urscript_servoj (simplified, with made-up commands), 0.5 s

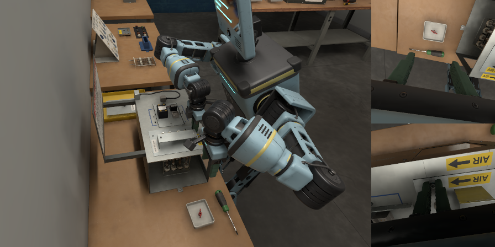R joints 127 2 -95 112 100 -82 -75, 315 64 975, -1 0 -100, -7 100 0, 10. L joints 137 76 -87 122 -71 107 -131, 370 364 1093, 0 -1 -100, -1 -100 1, 64. Torso joints 423. Base. Camera 618 822 1715, -24 -71 -66, -96 27 6
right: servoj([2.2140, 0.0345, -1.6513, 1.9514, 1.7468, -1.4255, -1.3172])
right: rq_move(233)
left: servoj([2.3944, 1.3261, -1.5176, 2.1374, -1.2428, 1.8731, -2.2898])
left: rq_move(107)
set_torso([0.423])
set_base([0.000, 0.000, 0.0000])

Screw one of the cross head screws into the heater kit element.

right: servoj([2.2967, 0.0234, -1.7174, 1.9430, 1.8097, -1.3434, -0.1579])
right: rq_move(255)
left: servoj([2.3964, 1.3250, -1.5160, 2.1353, -1.2418, 1.8749, -2.2901])
